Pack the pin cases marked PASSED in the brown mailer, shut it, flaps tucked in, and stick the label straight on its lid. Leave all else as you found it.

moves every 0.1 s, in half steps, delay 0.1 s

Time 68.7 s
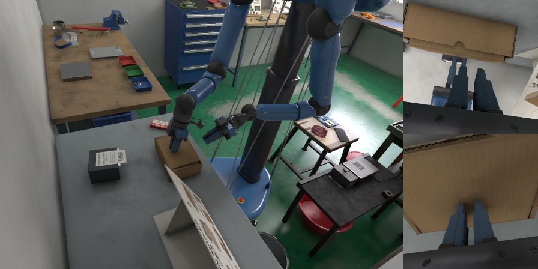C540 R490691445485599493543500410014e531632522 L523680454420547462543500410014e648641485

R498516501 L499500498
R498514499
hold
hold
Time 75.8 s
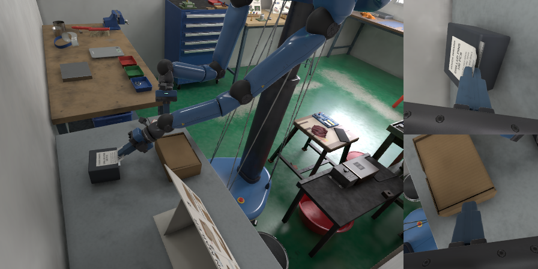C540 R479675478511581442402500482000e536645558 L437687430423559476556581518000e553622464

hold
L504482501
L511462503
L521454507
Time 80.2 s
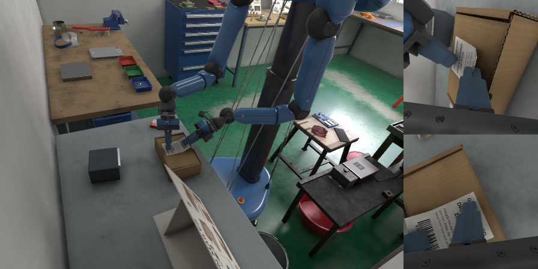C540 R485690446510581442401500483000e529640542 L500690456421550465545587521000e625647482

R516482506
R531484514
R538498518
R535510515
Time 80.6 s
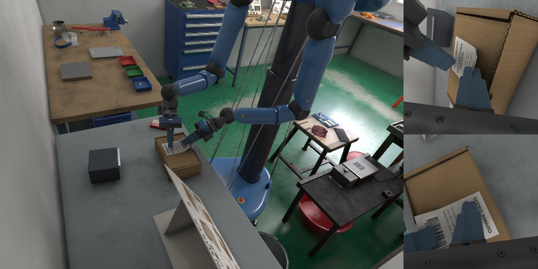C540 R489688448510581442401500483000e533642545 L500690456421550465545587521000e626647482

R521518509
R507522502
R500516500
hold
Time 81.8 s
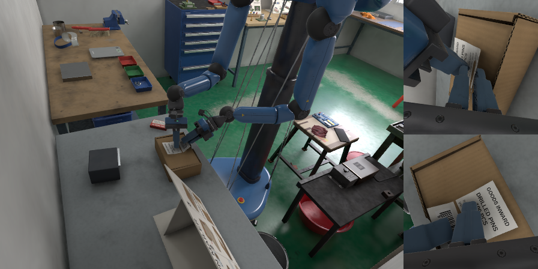C540 R493690450510580441401500483000e535643547 L500688457421550465546587521012e625647482

L511496503
L521486507
L524480510
L526480511
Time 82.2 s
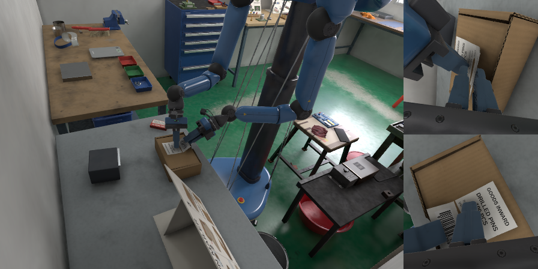C540 R493690450510581442401500483000e535643547 L504686458421550465546587521012e630646482

L531474514
R500508500 L538470516
R500498500 L542464517
R502488501 L545460518
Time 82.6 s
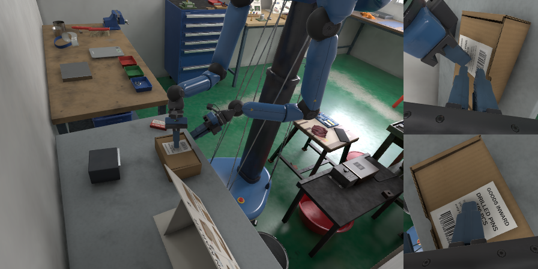C540 R493690450510581442401500483000e535643547 L512680461421550465546586521012e639644480

R516482506 L538466516
R534486515 L527476513
R541498520 L514488506
R538508516
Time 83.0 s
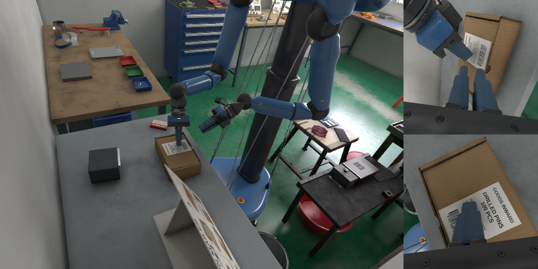C540 R498688452510581442401500483000e539645552 L519674465421550465546586521012e645642478

R524518510
R507524502 L498500501
R500516500
hold
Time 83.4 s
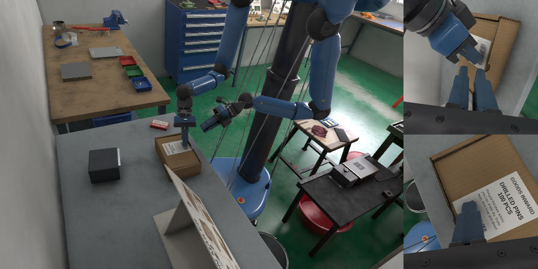C540 R502691454510581442401500483000e541645554 L519673465421550465546587521012e645642478

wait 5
L499500498
hold
hold
L498500499
hold
R500506500 L501498496500500500540
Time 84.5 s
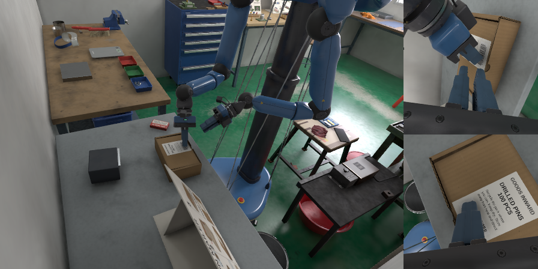C540 R502691454510580441401500483000e541645554 L519673465421550465546587521012e645642478

R500488500 L510490485500500500540
R499466504500500500540 L519480472500500500540
R495444520500500500540 L528472459500500500540
R494434543500500500540 L532466453500500500540
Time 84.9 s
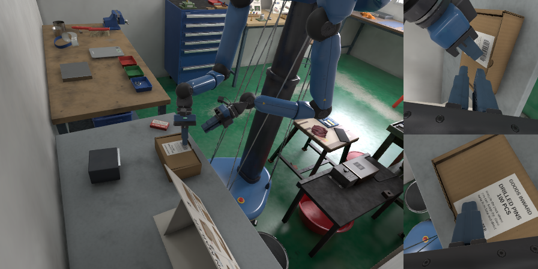C540 R502686454510581442401500483000e542646555 L522670460421550465546586521016e649640482

R492438567500500500540 L528470459500500500540
R488446582500500500540 L519478472498500501532
R486454583500500500540 L510488485
R487462572502500499540
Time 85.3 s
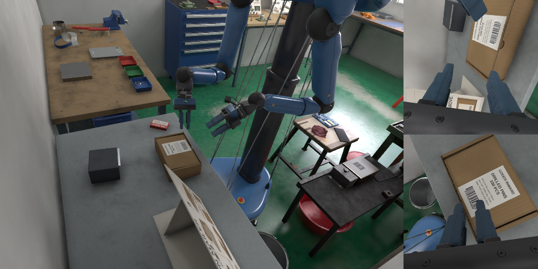C540 R500673470509580441401500484033e546647563 L527665452421550465546587520063e652639489

R490472553502500499529
R494480537
R497490520
hold
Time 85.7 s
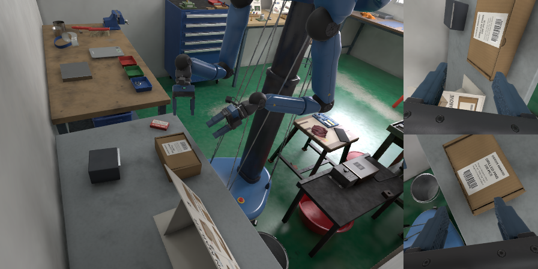C540 R498667480509581442401500484069e547647565 L527665452421550465546587520070e652639489

hold
hold
hold
hold
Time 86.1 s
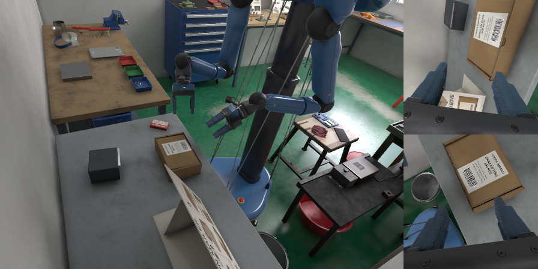C540 R497667481509581442401500484069e547647565 L527665452421550464546587520070e652639489

hold
hold
hold
hold
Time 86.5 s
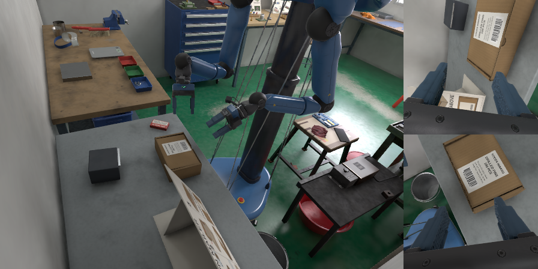C540 R498667481509581442401500484069e547647565 L528665452421550464546587520070e652639489

done
